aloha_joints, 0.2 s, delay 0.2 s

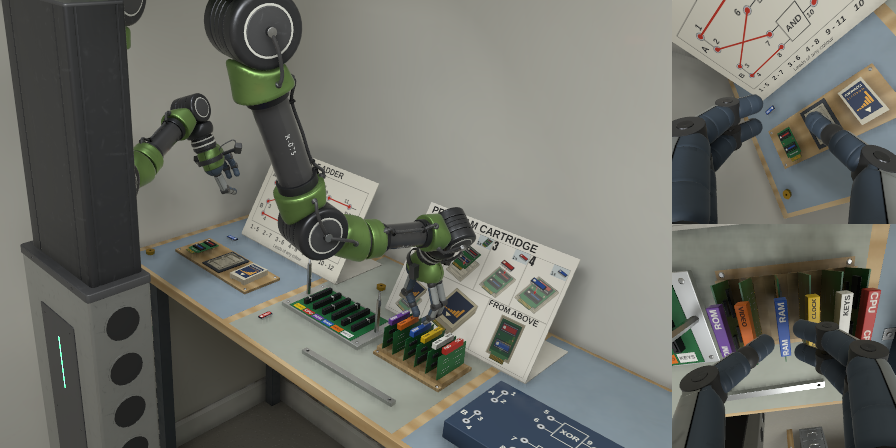R joints 15 13 71 35 -93 75, 528 -283 924, 1 -6 -100, -2 -100 6, 16, tips 0 -17 146, 12 16 147, -12 16 147. L joints 24 -12 120 23 -106 20, 466 326 1073, 65 13 -75, -50 -67 -56, 37, tips 0 28 146, 12 -26 147, -12 -26 147. Torso joints 839. Base. Camera -629 -1091 1754, 66 63 -41, 70 -71 5
[0.427, -0.202, 2.099, 0.396, -1.841, 0.341, 0.29, 0.000, 0.028, 0.146, 0.012, -0.026, 0.147, -0.012, -0.026, 0.147, 0.261, 0.224, 1.248, 0.618, -1.624, 1.307, 0.13, 0.000, -0.017, 0.146, 0.012, 0.016, 0.147, -0.012, 0.016, 0.147, 0.839, 0.000, 0.000, 0.000]

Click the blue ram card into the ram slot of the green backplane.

[0.426, -0.201, 2.097, 0.396, -1.841, 0.342, 0.29, 0.000, 0.028, 0.145, 0.012, -0.026, 0.146, -0.012, -0.026, 0.146, 0.259, 0.234, 1.230, 0.610, -1.625, 1.311, 0.13, 0.000, -0.017, 0.146, 0.012, 0.017, 0.147, -0.012, 0.017, 0.147, 0.839, 0.000, 0.000, 0.000]
